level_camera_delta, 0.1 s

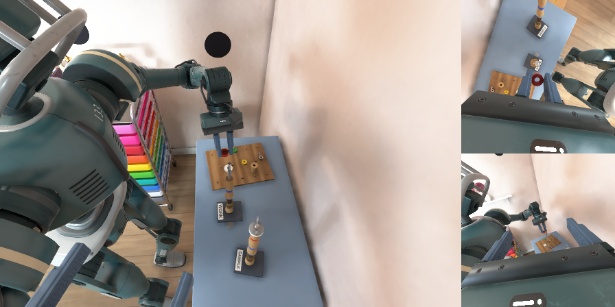R -103 268 63, 24 7 97, 97 0 -24, 110. L -16 550 459, 8 94 -33, -96 -1 -26, 24. Camera 1626, 0 77 63, 100 0 0

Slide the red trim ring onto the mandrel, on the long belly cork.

R500500500500500500500 L508501485500500500477
